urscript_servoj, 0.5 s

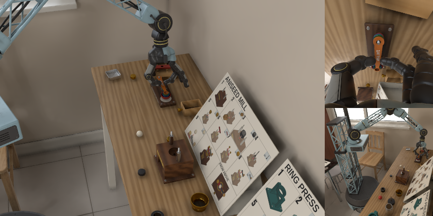R joints -26 62 -37 79 25 54 9, 829 1 52, -8 -22 -97, 94 -35 0, 9, tips 0 -20 159, 30 95 176, 0 13 161, -30 95 176. Torso joints 570. Camera -75 -1192 1156, 46 61 -64, 80 -59 1
servoj([-0.4525, 1.0795, -0.6398, 1.3813, 0.4318, 0.9378, 0.1531])
rq_move(240)
set_thumb([0.000, -0.020, 0.159])
set_index([0.030, 0.095, 0.176])
set_middle([0.000, 0.013, 0.161])
set_ring([-0.030, 0.095, 0.176])
set_torso([0.570])

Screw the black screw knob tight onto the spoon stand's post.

servoj([-0.4501, 0.9797, -0.6345, 1.5133, 0.4187, 0.8523, 0.0022])
rq_move(209)
set_thumb([0.000, -0.029, 0.159])
set_index([0.030, 0.117, 0.163])
set_middle([0.000, 0.025, 0.161])
set_ring([-0.030, 0.114, 0.165])
set_torso([0.569])
